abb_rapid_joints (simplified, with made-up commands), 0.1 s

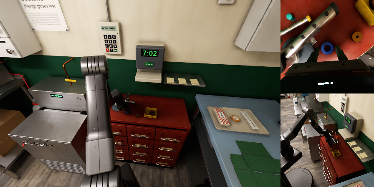R joints 20 61 86 -39 27 -91, 571 -305 16, 9 -33 -94, -97 -26 0, 56. Torso joints 482. Base. Camera -94 -46 756, 68 -40 -62, -51 -86 0
MoveAbsJ [19.8,61.0,86.0,-38.7,26.5,-90.8], v10, fine, tool0;
g_MoveTo 56.3;
Set_torso [482.0];
Set_base [0.0,0.0,0.0];

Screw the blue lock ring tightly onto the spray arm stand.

MoveAbsJ [19.9,61.0,86.6,-39.9,25.9,-89.5], v50, fine, tool0;
g_MoveTo 16.3;
Set_base [-0.2,0.1,0.0];
